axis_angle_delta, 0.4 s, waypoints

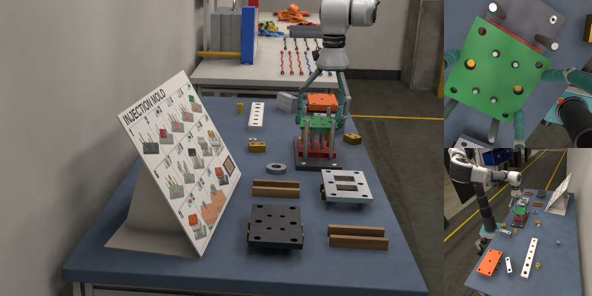R 424 -315 103, -2 2 -100, -96 27 3, 96, tips 0 -86 198, 31 22 199, -33 21 199. Base. Camera 987 1067 532, -18 -93 -33, -98 18 1

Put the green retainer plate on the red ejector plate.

position: 0.0 0.0 -0.8; rotation: -0.32 -0.95 0.01 0.2; gripper: 8.1; thumb: 0.0 2.0 0.3; index: -0.5 -1.5 -0.2; middle: 0.3 -1.2 -0.1
base: 0.0 0.0 0.0
